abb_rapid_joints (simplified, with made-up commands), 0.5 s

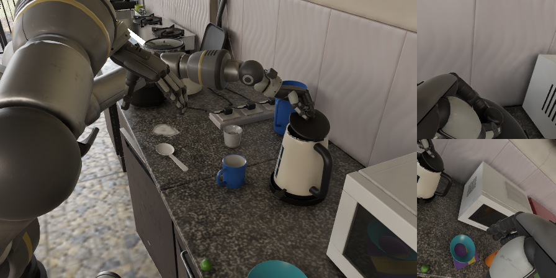R joints 158 24 -74 113 -74 104 -87, 432 6 1288, 0 0 -100, 100 0 0, 81, tips 13 -10 103, 18 89 104, 3 90 105, -11 90 102, -24 88 86. L joints 122 61 -99 81 84 -30 71, 804 330 1094, 42 -62 -66, -87 -49 -9, 1, tips 14 -30 104, 14 -49 105, 6 -37 54, -8 -35 47, -18 -35 43. Torso joints 181. Camera 536 -542 1563, -1 85 -53, 100 1 -1
T_ROB_R: MoveAbsJ [157.9,23.8,-74.2,113.3,-74.2,104.2,-87.4], v10, fine, tool0;
T_ROB_R: g_MoveTo 80.6;
T_ROB_R: Set_thumb [12.5,-10.3,103.3];
T_ROB_R: Set_index [17.8,89.0,104.3];
T_ROB_R: Set_middle [3.3,89.6,105.3];
T_ROB_R: Set_ring [-10.6,89.9,102.2];
T_ROB_R: Set_little [-23.7,87.8,85.8];
T_ROB_L: MoveAbsJ [122.3,61.3,-99.1,81.1,83.8,-29.7,70.6], v10, fine, tool0;
T_ROB_L: g_MoveTo 0.7;
T_ROB_L: Set_thumb [13.7,-29.7,104.0];
T_ROB_L: Set_index [13.5,-48.5,105.4];
T_ROB_L: Set_middle [5.6,-37.4,53.7];
T_ROB_L: Set_ring [-8.3,-35.3,47.5];
T_ROB_L: Set_little [-18.3,-34.9,43.0];
Set_torso [181.3];

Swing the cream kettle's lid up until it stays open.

T_ROB_R: MoveAbsJ [157.8,23.8,-74.2,113.3,-74.2,104.2,-87.4], v10, fine, tool0;
T_ROB_L: MoveAbsJ [129.7,53.5,-101.9,80.1,71.9,-47.8,70.0], v80, fine, tool0;
T_ROB_L: g_MoveTo 0.0;
T_ROB_L: Set_thumb [12.6,-31.1,103.6];
T_ROB_L: Set_index [14.3,-44.4,104.3];
T_ROB_L: Set_middle [5.6,-37.0,56.0];
T_ROB_L: Set_ring [-8.2,-35.1,50.5];
T_ROB_L: Set_little [-17.4,-33.9,44.9];
